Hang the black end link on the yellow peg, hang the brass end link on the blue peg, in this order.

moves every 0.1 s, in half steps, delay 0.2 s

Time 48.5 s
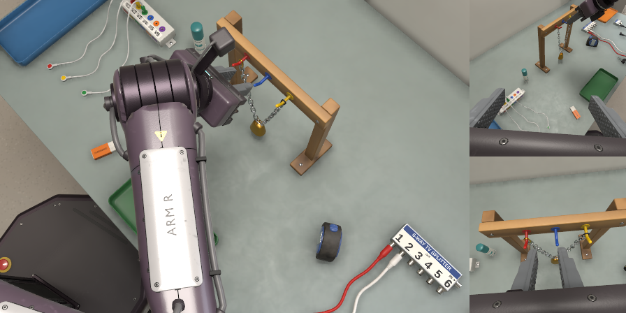C573 R496678333545578543569500427026e487613232 L399642363577563494488506401110e279630371

R494504508
hold
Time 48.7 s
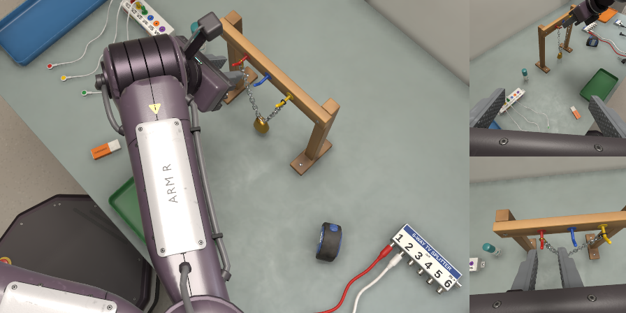C573 R493679338546578543569500427026e489616238 L399642363577563494488505401110e279630371

hold
R499500499
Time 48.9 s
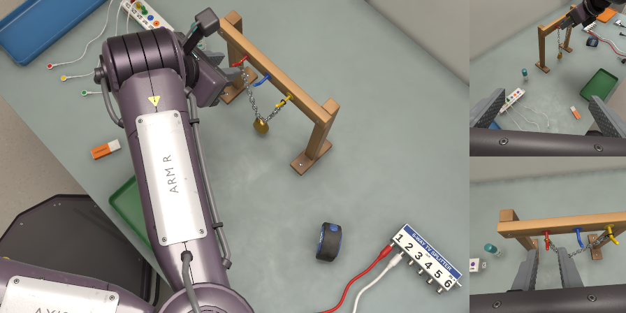C573 R492680339546578543569500427026e489617240 L399641363577563494488506401110e279630371

hold
R504510504
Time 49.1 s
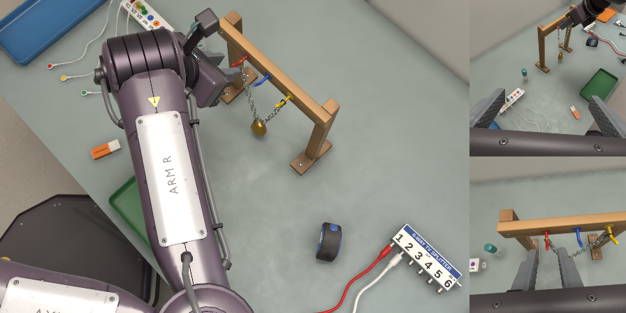C573 R492679339546578543569500427026e489617240 L399641363577563494488506401110e279630371

R511522512
R516530515
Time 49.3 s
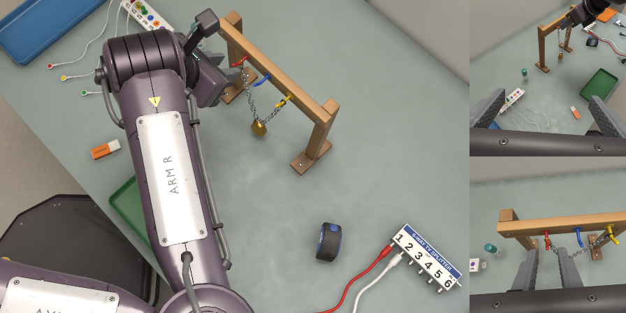C573 R492680339546578543569500427026e489617240 L399642363577563494488506401110e279630371

R518532516
R514526515
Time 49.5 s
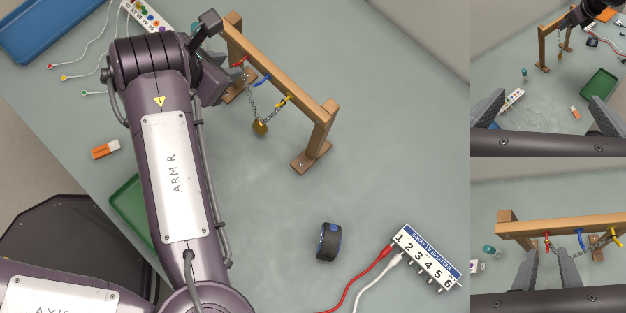C573 R493682341546578543569500427026e489618240 L399642363577563494488506401110e279630371

R508516509
R501506501
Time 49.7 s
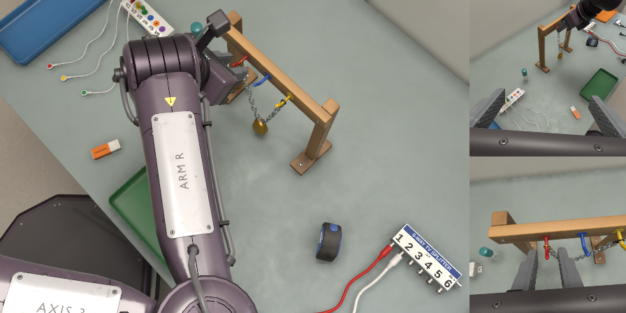C573 R496686343546578543569500427026e489619241 L399642363577563494488506401110e279630371

R499500499
hold
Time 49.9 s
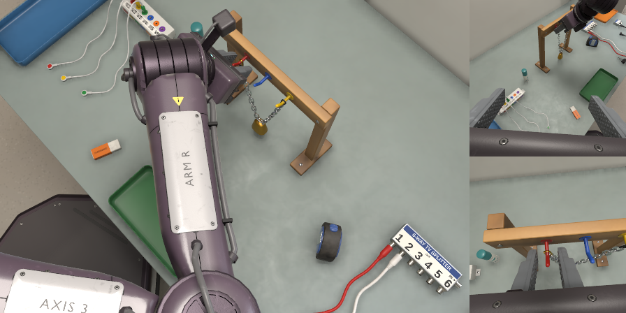C573 R497688344546578543569500427026e489620242 L399642363577563494488506401110e279630371

R499498499501500499481
hold
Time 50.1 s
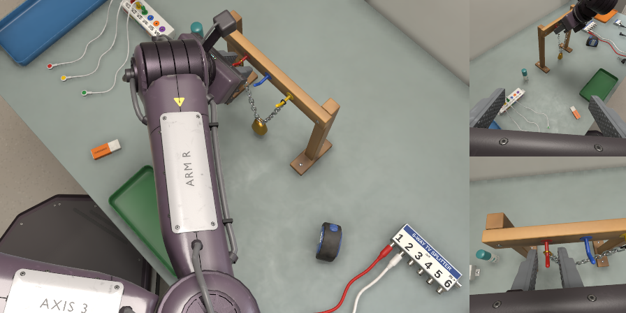C573 R497688344546578543569500427026e489620242 L399641363577563494488506401110e279630371

R499500499
hold
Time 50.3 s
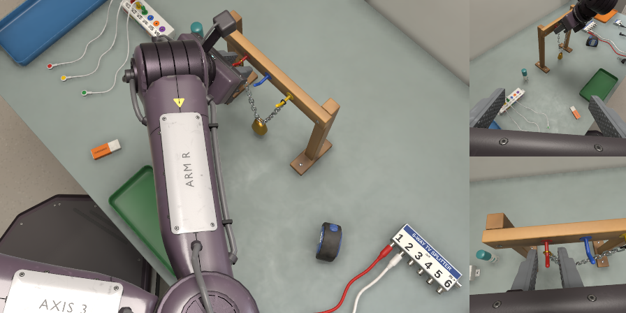C573 R497688344546578543569500427026e489620242 L399641363577563494488506401110e279630371

hold
hold
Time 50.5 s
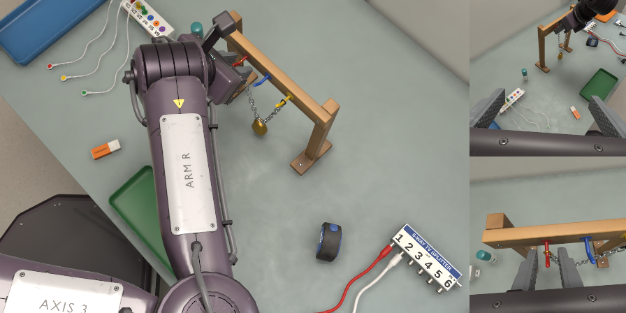C573 R497689344546578543569500427022e489620242 L399642363577563494488506401110e279630371

hold
R499498499500500500497
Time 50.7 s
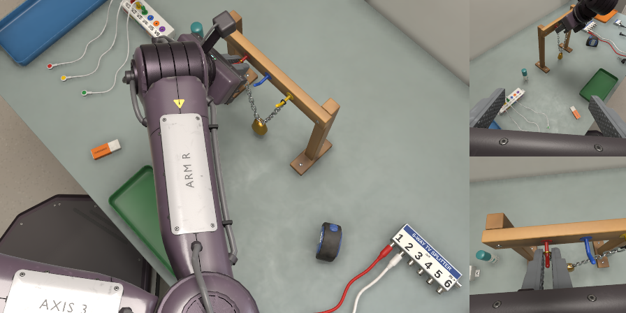C573 R497689344546578543569500427010e489620242 L399642363577563494488506401110e279630371

R499498499500500500497
hold
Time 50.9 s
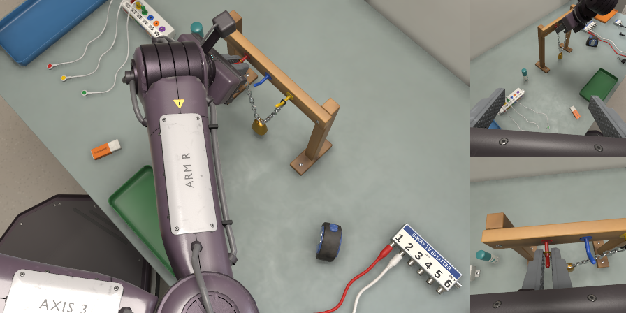C573 R497689344546578543569500427009e489620242 L399642363577563494488506401110e279630371

hold
R496496496
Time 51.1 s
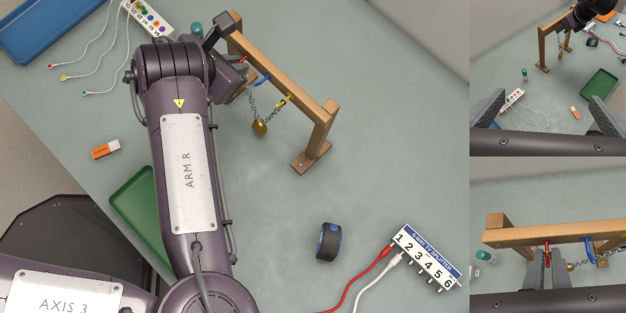C573 R497689344546578543569500427009e489620242 L399642363577563494488506401110e279630371

R493492493
R491488490
R485484487
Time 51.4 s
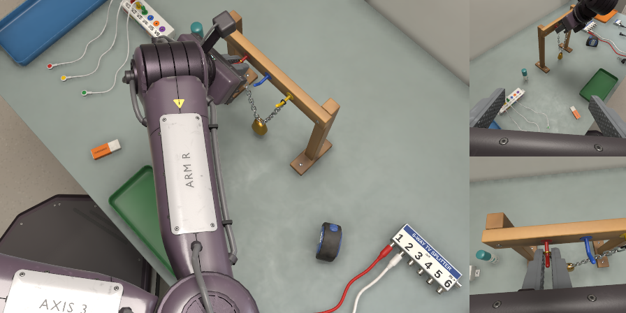C573 R497688344546578543569500427009e489620242 L399642363577563494488506401110e279630371

R482480484
R482476481
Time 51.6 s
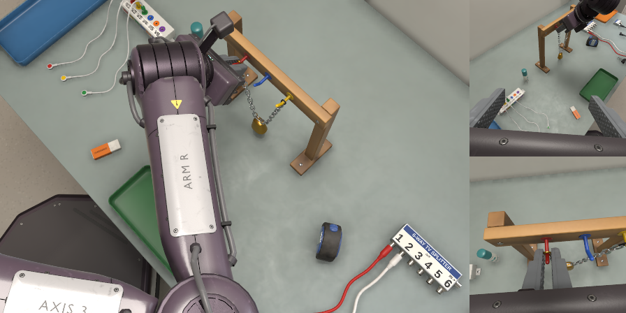C573 R496687343546578543569500427009e489619241 L399642363577563494488506401110e279630371

R488476478
R495478474
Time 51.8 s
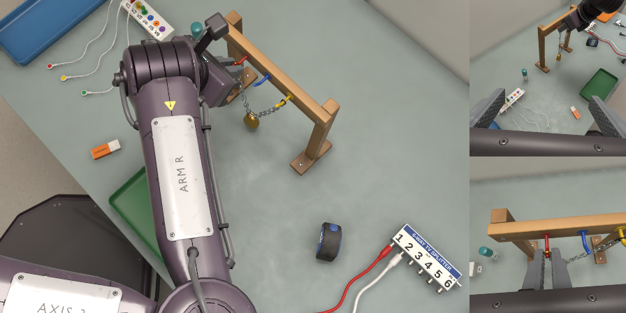C573 R494685342546578543569500427009e489619240 L399641363577563494488506401110e279630371

R507482466
R520488460
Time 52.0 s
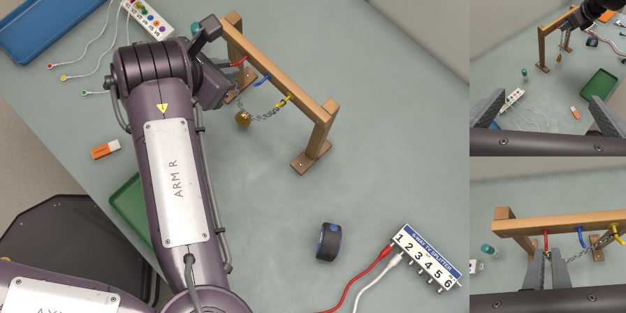C573 R493683340546577543569500427009e488617239 L399641363577563494488506401110e279630371

R528496463
R529504473
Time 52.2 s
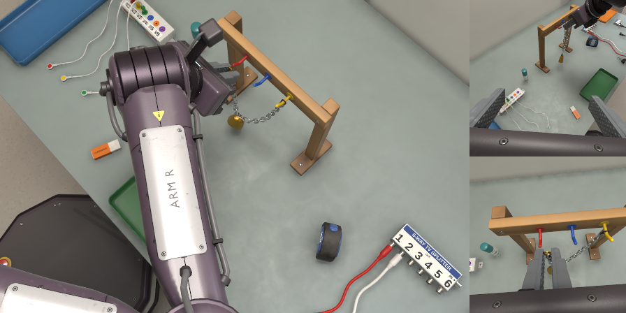C573 R494681336546578543569500427009e488615235 L399642363577563494488506401110e279630371

R522508485
R513508496
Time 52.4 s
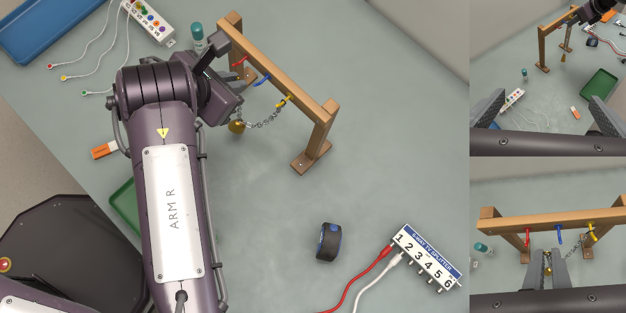C573 R497681332546578543569500427009e487613230 L399641363577563494488506401110e279630371

R506504500
hold
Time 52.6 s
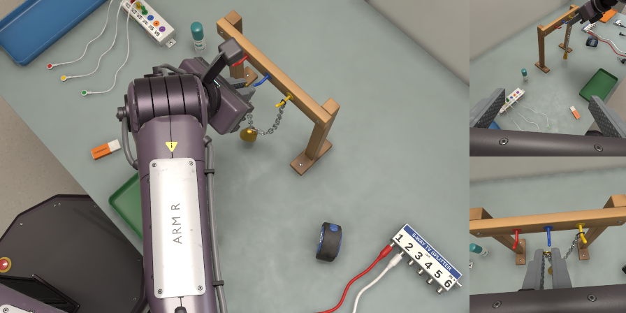C573 R500682330546578543569500427009e486612227 L399641363577563494488506401110e279630371

hold
hold
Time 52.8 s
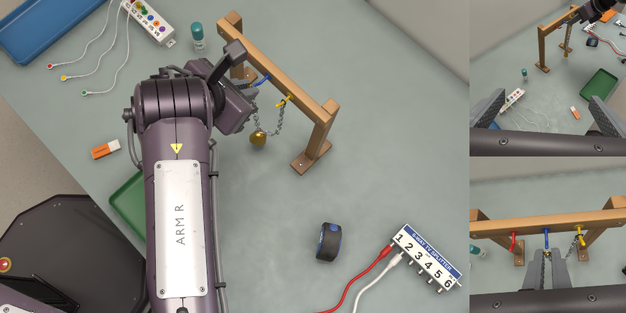C573 R501682330546578543569500427009e486612227 L399642363577563494488506401110e279630371

hold
hold
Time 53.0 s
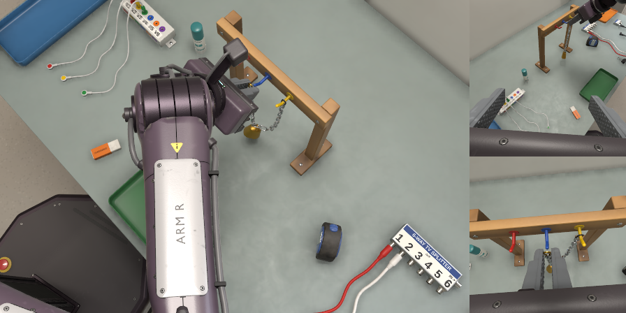C573 R501682331546578543569500427009e486612227 L399642363577563494488505401110e279630371

R501502501
R504506504
